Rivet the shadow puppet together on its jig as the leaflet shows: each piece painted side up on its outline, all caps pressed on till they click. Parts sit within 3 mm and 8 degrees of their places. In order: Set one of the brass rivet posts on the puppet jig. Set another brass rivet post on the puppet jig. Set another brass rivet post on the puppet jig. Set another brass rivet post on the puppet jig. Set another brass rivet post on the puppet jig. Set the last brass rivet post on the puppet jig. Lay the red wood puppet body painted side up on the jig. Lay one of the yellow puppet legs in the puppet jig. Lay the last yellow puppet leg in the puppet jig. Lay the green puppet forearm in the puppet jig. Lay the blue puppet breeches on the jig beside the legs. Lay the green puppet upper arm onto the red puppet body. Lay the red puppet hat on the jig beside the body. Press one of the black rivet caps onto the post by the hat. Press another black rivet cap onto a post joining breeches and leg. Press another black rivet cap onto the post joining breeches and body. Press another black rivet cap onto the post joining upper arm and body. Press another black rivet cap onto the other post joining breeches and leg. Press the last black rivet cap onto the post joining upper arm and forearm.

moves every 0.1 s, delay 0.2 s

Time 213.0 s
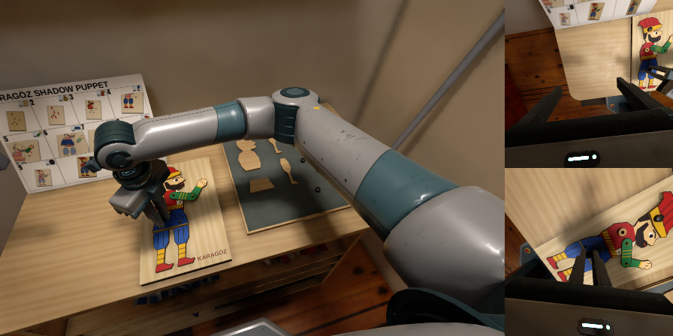C549 R443636321500600500532500595015e523571348 L372577314500600500596500528128e342535239 E484549

hold
hold
R501502500
R501504500
R501505500
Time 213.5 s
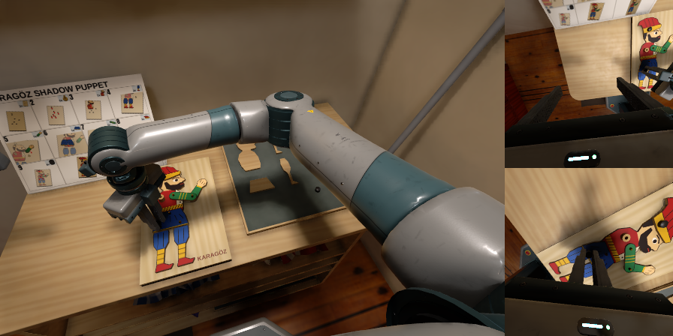C549 R441637321500600500532500595015e522571347 L372577314500600500596500528128e342535239 E484549

R501505499
R501505499
R501505499
R501506500
R501506500
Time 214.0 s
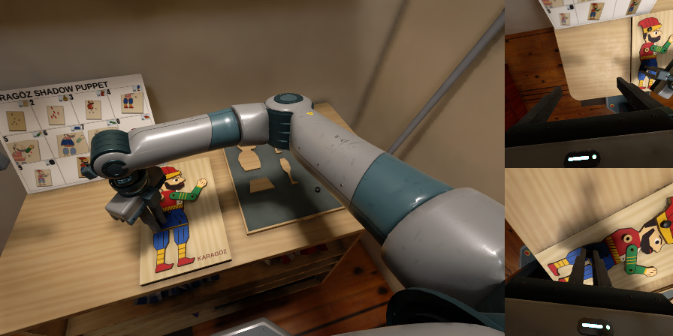C549 R441639321500600500532500595015e522573347 L372577314500600500596500528128e342535239 E484549

R501506500
hold
R501502499
R501501499
hold
R501500499
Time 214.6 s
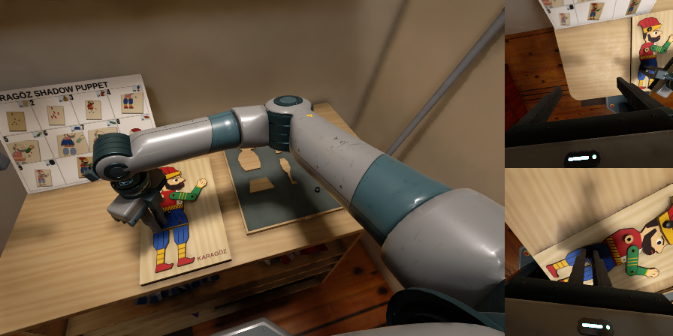C549 R441640321500600500532500595015e522573347 L372577314500600500596500528128e342535239 E484549

hold
hold
R501499499
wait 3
R501499499500500500514
R501499499500500500509
hold
R501499500
